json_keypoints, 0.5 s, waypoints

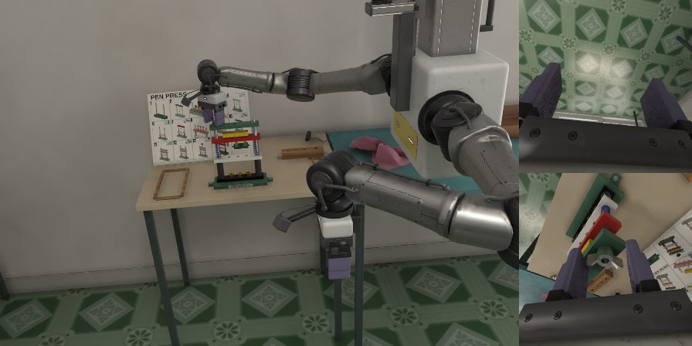R 627 -467 1019, -1 0 -100, 72 -69 -1, 46. L 340 420 1049, 0 0 -100, 0 -100 0, 94. Base. Camera 457 1200 1628, 1 -89 -45, -100 2 -8
{"right": {"points": [627.4, -467.4, 1139.4, 602.8, -444.5, 1019.6, 650.4, -490.1, 1019.2]}, "left": {"points": [340.2, 419.7, 1168.7, 340.3, 362.6, 1048.7, 340.2, 476.6, 1048.7]}, "base": [0.0, 0.0, 0.000]}

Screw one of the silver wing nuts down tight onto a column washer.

{"right": {"points": [627.2, -468.9, 1139.0, 595.7, -480.1, 1019.1, 656.8, -455.4, 1018.9]}}
